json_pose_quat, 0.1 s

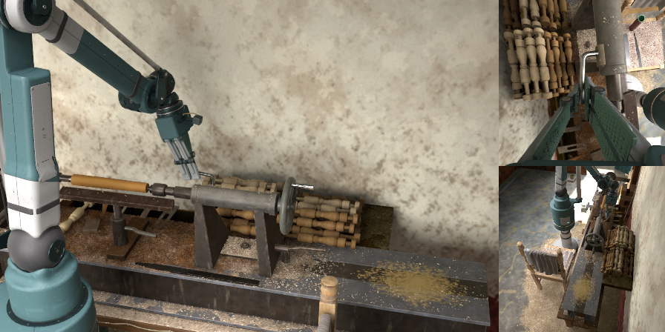R 481 404 242, 24 -17 -96, -58 -82 0, 10. Camera 246 -1465 1274, 19 86 -48, 97 -23 -1
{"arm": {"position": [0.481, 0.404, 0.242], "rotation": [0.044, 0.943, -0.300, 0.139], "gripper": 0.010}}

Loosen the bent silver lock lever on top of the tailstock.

{"arm": {"position": [0.479, 0.398, 0.255], "rotation": [0.036, 0.963, -0.255, 0.085], "gripper": 0.000}}
